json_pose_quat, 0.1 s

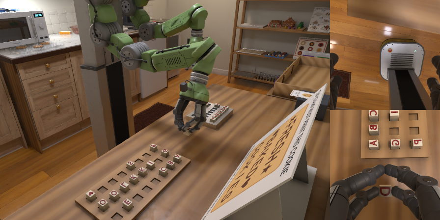R 522 -370 84, -7 -47 -88, -99 16 0, 0, tips 18 -6 146, 18 6 146, -18 16 146, -18 -16 147. L 343 181 127, 0 0 -100, 0 -100 0, 126, tips 18 74 147, 18 -74 147, -18 -74 147, -18 74 147. Base. Camera 773 -978 486, -42 78 -46, 89 46 -2
{"right": {"position": [0.522, -0.370, 0.084], "rotation": [0.183, 0.628, -0.739, 0.159], "gripper": 0.000, "thumb": [0.018, -0.006, 0.146], "index": [0.018, 0.006, 0.146], "middle": [-0.018, 0.016, 0.146], "ring": [-0.018, -0.016, 0.147]}, "left": {"position": [0.343, 0.181, 0.127], "rotation": [0.001, -1.000, 0.000, 0.001], "gripper": 0.126, "thumb": [0.018, 0.074, 0.147], "index": [0.018, -0.074, 0.147], "middle": [-0.018, -0.074, 0.147], "ring": [-0.018, 0.074, 0.147]}, "base": [0.000, 0.000, 0.000]}

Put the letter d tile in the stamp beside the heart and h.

{"right": {"position": [0.524, -0.318, 0.083], "rotation": [0.184, 0.628, -0.740, 0.156], "thumb": [0.018, -0.004, 0.144], "index": [0.018, 0.003, 0.144], "middle": [-0.018, 0.010, 0.145], "ring": [-0.018, -0.010, 0.145]}, "left": {"rotation": [0.000, -1.000, 0.000, 0.000]}}
